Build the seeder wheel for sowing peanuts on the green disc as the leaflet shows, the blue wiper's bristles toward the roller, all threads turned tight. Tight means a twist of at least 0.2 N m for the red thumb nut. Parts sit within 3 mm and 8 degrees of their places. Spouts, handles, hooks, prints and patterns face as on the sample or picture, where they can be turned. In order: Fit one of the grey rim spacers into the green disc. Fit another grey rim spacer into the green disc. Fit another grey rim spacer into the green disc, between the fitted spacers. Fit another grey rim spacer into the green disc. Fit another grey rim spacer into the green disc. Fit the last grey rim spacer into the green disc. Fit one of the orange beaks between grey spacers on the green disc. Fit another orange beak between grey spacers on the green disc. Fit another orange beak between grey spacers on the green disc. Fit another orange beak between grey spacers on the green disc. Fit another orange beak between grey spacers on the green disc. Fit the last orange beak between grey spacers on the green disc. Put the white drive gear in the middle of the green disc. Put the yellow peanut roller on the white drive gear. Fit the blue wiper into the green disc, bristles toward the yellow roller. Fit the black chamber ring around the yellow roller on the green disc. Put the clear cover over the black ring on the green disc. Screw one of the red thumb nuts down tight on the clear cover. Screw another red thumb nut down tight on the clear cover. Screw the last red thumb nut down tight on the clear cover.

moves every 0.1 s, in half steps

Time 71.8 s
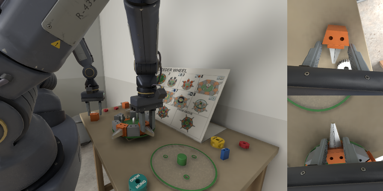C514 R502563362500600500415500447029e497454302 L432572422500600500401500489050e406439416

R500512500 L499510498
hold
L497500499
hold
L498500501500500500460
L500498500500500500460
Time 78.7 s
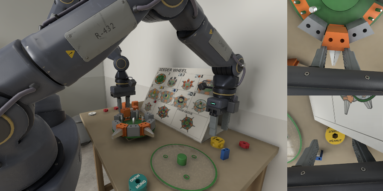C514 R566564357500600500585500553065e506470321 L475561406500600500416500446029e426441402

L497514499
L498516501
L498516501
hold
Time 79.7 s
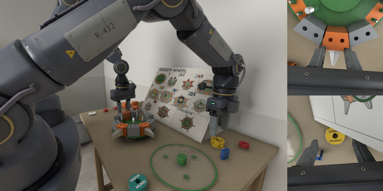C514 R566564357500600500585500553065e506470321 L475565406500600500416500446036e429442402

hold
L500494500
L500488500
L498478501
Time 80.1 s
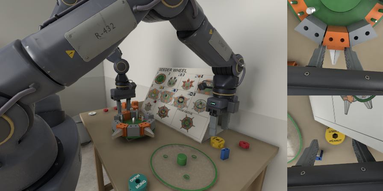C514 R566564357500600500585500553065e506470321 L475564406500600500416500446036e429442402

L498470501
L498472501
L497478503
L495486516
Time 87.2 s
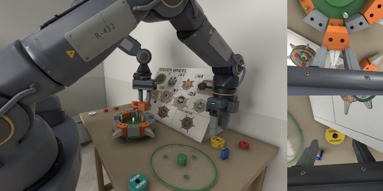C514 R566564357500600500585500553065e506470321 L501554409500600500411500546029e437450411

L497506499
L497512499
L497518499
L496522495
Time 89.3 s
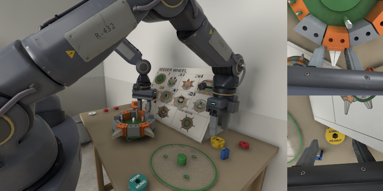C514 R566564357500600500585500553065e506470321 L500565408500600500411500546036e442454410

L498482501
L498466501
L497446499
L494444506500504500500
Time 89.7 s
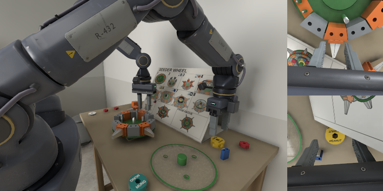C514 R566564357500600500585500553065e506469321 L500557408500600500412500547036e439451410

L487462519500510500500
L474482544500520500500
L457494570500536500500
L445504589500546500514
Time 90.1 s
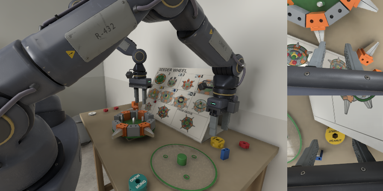C514 R566564357500600500585500553065e506470321 L494553419500600500423500563036e432448415

L438510602500552500500
L441524599500552500500
L450540585500544500500
L464544558500532500500
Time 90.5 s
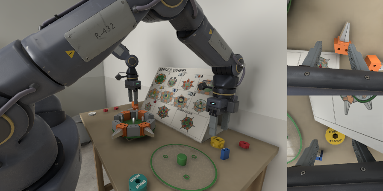C514 R566563357500600500585500553065e506470321 L483560439500600500448500586050e424450427

L477534535500520500500
L491516511
L495504504
hold
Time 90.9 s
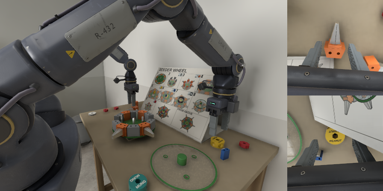C514 R566563357500600500585500553065e506470321 L481563442500600499454501589050e424452430

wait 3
L499498498500502500500
L501498497
hold
hold
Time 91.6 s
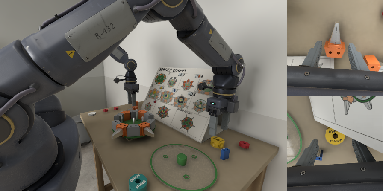C514 R566564357500600500585500553065e506470321 L482563442500600499454501589050e424452430

hold
L497502499
L497506499
L497518499
L497528499
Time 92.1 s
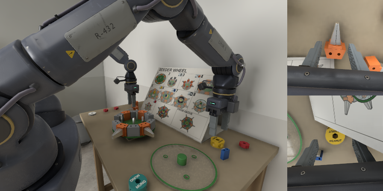C514 R566563357500600500585500553065e506470321 L482565442500600499454501589050e425453430

L497534499
L498530501
L497522499
L499510498
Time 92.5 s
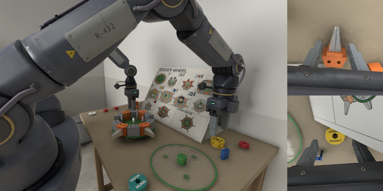C514 R566564357500600500585500553065e506470321 L481572442500600499454501589050e428456432

L499504498
hold
hold
L499498498500500500460
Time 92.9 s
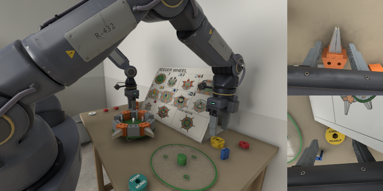C514 R566563357500600500585500553065e506469321 L481572442500600499454501589050e429456432

L499498498500500500460
L497498499500500500460
L497498499500500500460
hold
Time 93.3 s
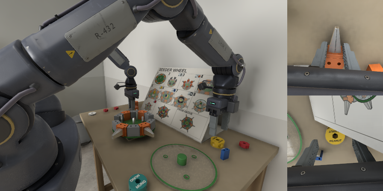C514 R566563357500600500585500553065e506470321 L481572442500600499454501589029e429456432

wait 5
L499490498
L498478494
L495456483502504499500
L487436464502508499500
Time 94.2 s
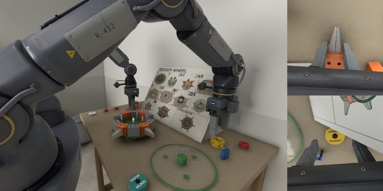C514 R566564357500600500585500553065e506469321 L481568440500600500455500589029e426453430

L478426438500514500500
L473428414500518500500
L467444397500522500500
L464464388498522501500
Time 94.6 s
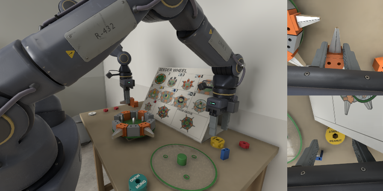C514 R566563357500600500585500553065e506470321 L475554424501600500467500594029e415444422

L462484386499524503500e478482478
L462496386501524502500
L461500384500524500500
L465500390498522501500
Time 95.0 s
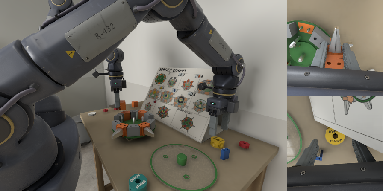C514 R566564357500600500585500553065e506470321 L467552400500600501484499599029e412440416

L470502407498520501500
L476506430498516501500
L484506457
L493506479499504498500
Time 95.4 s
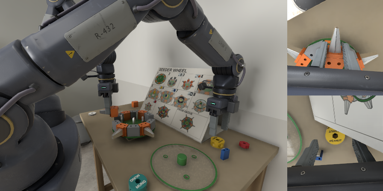C514 R566564357500600500585500553065e506470321 L462553384500600500495500600029e414439412

L497504490
hold
hold
hold
L498502501
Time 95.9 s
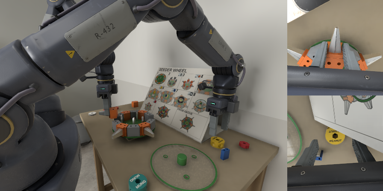C514 R566564357500600500585500553065e506470321 L462554383500600500496500600029e414439411

L498506501
L500512500
L500516500
L503522501
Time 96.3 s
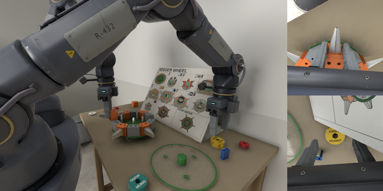C514 R566564357500600500585500553065e506470321 L462557383500600500496500600029e417440411

L504524501
L504520499
L502514499
L498512501
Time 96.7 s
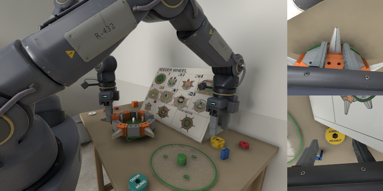C514 R566564357500600500585500553065e506470321 L463561383500600500496500600029e422441411

L498512501
L497516499
L497516499
L497510499
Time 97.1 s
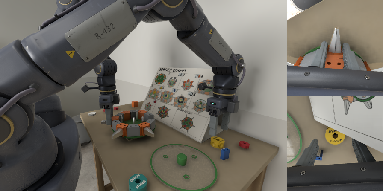C514 R566564357500600500585500553065e506470321 L463565383500600500496500600029e425442410

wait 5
L498500501
hold
hold
L498500501500500500510
L498500501500500500507
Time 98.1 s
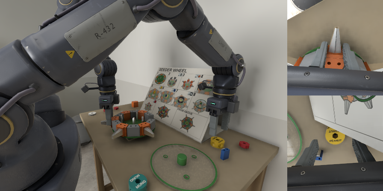C514 R566564357500600500585500553065e506470321 L463565384500600500496500600029e425443410

hold
hold
L497498499
L497494499
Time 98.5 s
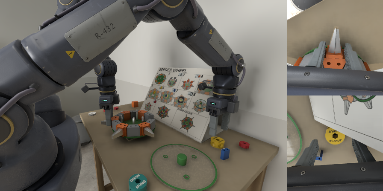C514 R566564357500600500585500553065e506470321 L463565384500600500496500600036e425443410

L497484499
L498472501
L498464501
L498464501
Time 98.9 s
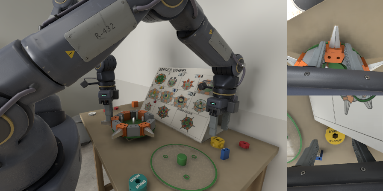C514 R566563357500600500585500553065e506470321 L463559384500600500496500600036e420441411

L501470510500494500500
L505482530500482500500
L509494556500466500500
L514498584500450500500
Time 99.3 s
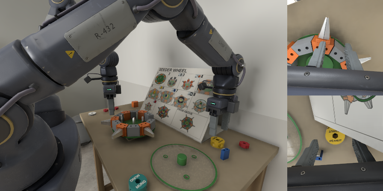C514 R566564357500600500585500553065e506470321 L465556392500600500478500598036e415440413

L519498605500438500500
L521500619500430500500
L524500627500424500514
L521500625500424500500
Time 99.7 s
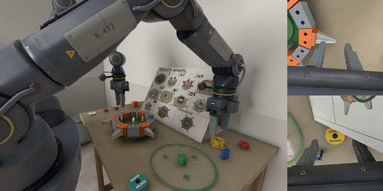C514 R566564357500600500585500553065e506470321 L470556418500600499432501573036e414442418

L521498625502426499500
L522498627503424501500
L523500625502426499500
L523504625502426499500
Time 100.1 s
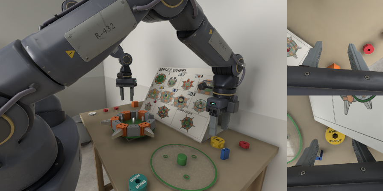C514 R566564357500600500585500553065e506470321 L476556445500600500404500526050e418446423

L523510625500426500500
L524518622500426500500
L521526611502432499500
L516528589502446499500
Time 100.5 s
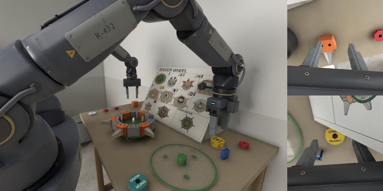C514 R566564357500600500585500553065e506469321 L481561469500600500403499475050e428455431

L511522566502460499500
L508512537502478499500
L503504516502490499500
hold
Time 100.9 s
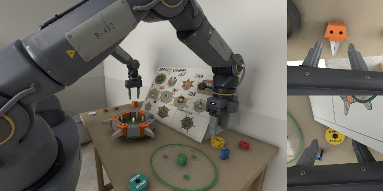C514 R566563357500600500585500553065e506469321 L483563477500600500408500460050e433461434

hold
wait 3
L499498496
hold
hold
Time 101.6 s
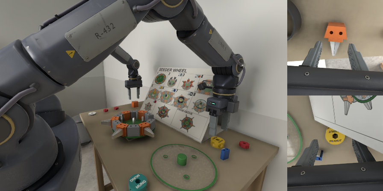C514 R566563357500600500585500553065e506469321 L483563477500600500408500461050e433461434

hold
L499500498
L497506499
L498518501
L498528501
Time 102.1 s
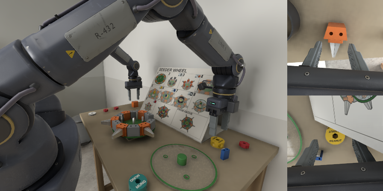C514 R566563357500600500585500553065e506469321 L483566477500600500408500461050e433462435

L499532498
L499532498
L497522499
L497510499
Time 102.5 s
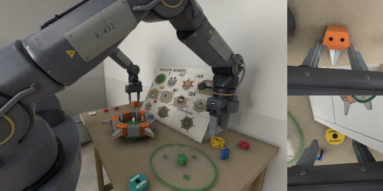C514 R566564357500600500585500553065e506469321 L483572477500600500408500461050e435465436

L499502498
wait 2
L497498499500500500460
L497498499500500500460
L497498499500500500460
hold
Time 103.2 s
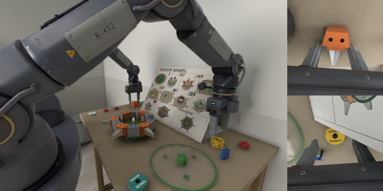C514 R566563357500600500585500553065e506469321 L483572477500600500408500461050e436465436

hold
L499498498499500498464
hold
L499498498500500500500
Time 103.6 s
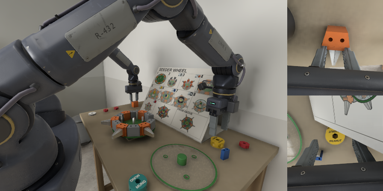C514 R566563357500600500585500553065e506469321 L483572477500600500408500461029e435465436

hold
hold
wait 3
L498494501
L499488498
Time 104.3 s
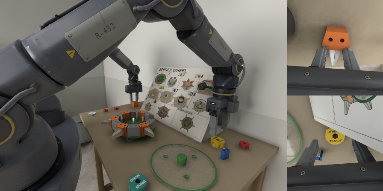C514 R566564357500600500585500553065e506469321 L483572477500600500408500461029e435465436

L501474491500504500500
L504460480500510500500
L514448458500524500500e484470482
L523442434500540500500
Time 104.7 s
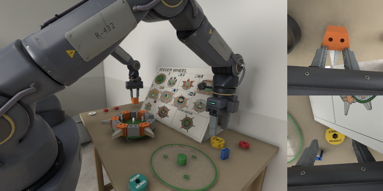C514 R566563357500600500585500553065e506469321 L485563470500600500404500473029e433460434

L533444412500554500500
L539446393500564500500
L543456385500570500500
L541468386500570500500
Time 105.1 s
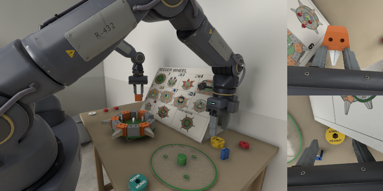C514 R566563357500600500585500553065e506469321 L493553448500600500402500520029e430453426

L541484386500568500500
L543492384500570500500
L543498384498570501500
L541498386498570501500
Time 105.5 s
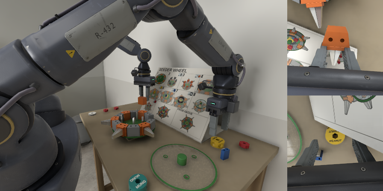C514 R566564357500600500585500553065e506469321 L502552423500600500425500566029e434452419

L542498388500570500500
L542498388499568498500
L542498388499568498500
L541500390498566501500
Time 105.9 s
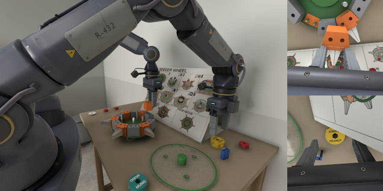C514 R566564357500600500585500553065e506469321 L511552399500600500467500595029e442454413

L533502407500556500500
L526506429500544500500
L514506458499526498500
L504506480497512499500
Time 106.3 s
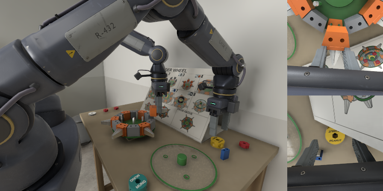C514 R566564357500600500585500553065e506469321 L515553386500600500495500600029e449458407

R498498501 L499502492
L499500498500500500500
L498498501
hold
hold
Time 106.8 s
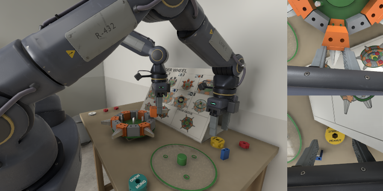C514 R567564357500600500585500553065e506469321 L515554385500600500495500600029e449458407

hold
hold
L497498503
hold
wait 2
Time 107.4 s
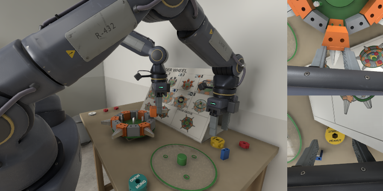C514 R567564357500600500585500553065e506469321 L515554386500600500495500600029e449458407

L497502499
L498506501
L496512501
L496516499e509512508
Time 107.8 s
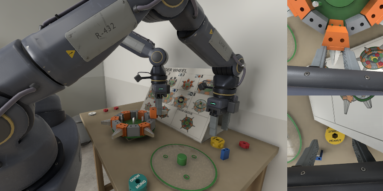C514 R567564357500600500585500553065e506469321 L515556386500600500495500600029e449459407

L493522498
L491524499
L492520501
L496514501
